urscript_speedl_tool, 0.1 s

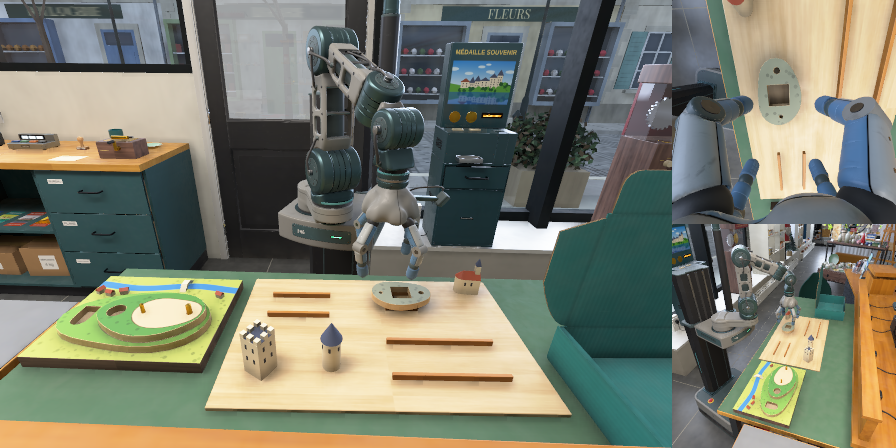R 107 350 598, 0 100 0, -75 0 -66, 112, tips 0 -66 157, 66 0 158, 0 66 158, -66 0 158. Base. Camera 476, 0 42 91, 100 -1 0

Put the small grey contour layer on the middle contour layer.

speedl(in_tool([0.050, -0.082, -0.002, 0.02, 0.01, -0.04]), a=5)
rq_move(75)
set_thumb([0.000, 0.000, 0.000])
set_index([0.000, 0.000, 0.000])
set_middle([0.000, 0.000, 0.000])
set_ring([0.000, 0.000, 0.000])
set_base([0.000, 0.000, 0.00])
